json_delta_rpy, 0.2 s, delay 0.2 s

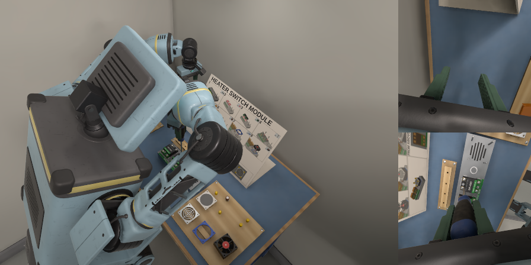R 381 10 214, 0 0 -100, -84 -54 0, 29. L 600 317 127, 1 0 -100, -100 0 -1, 51. Base. Camera 79 -553 973, 36 53 -76, 85 -53 4

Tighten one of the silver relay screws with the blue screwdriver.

{"right": {"position": {"x": -0.4, "y": -0.6, "z": -0.2}, "rotation": {"roll": 0.1, "pitch": -0.1, "yaw": 25.7}, "grip": 0.00}}
